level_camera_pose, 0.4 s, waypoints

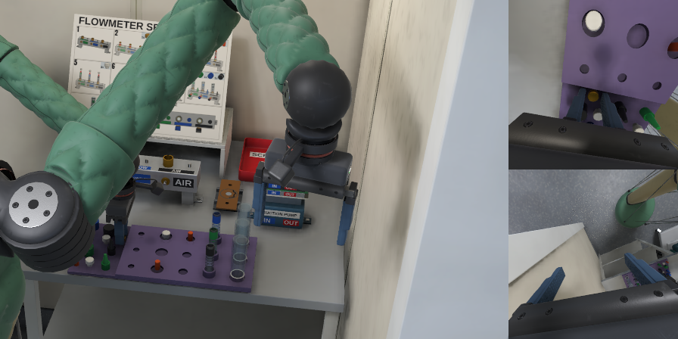R 114 707 958, 0 100 0, -96 0 28, 110. L -232 1248 1614, 0 100 0, -8 0 -100, 29. Base. Camera 1272, 4 54 84, 100 -7 0
R528677490500600500404500528110 L442812653500600500492500400029 B500500500

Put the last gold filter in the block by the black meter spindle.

L442812653500600500492500400019
